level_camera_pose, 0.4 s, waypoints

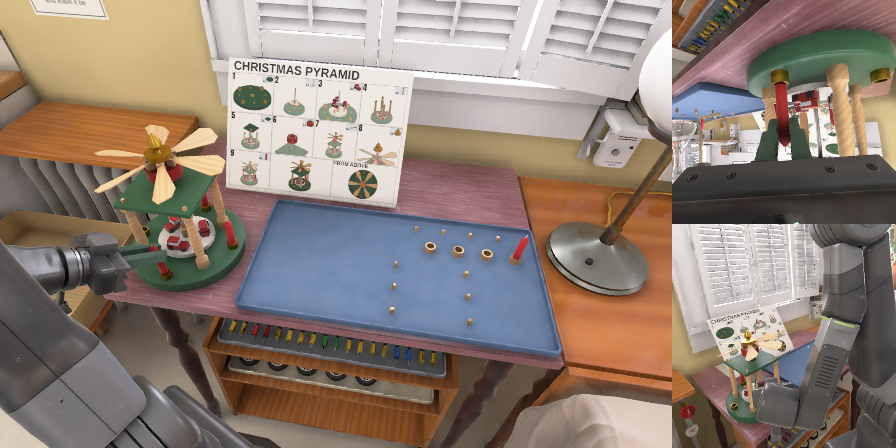R -317 550 476, 62 47 63, -72 0 70, 13. Base. Camera 643, 1 70 71, 100 -1 0
R421638369562547563428500570013 B500500500

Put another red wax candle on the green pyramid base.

R421640369561547563428500570010
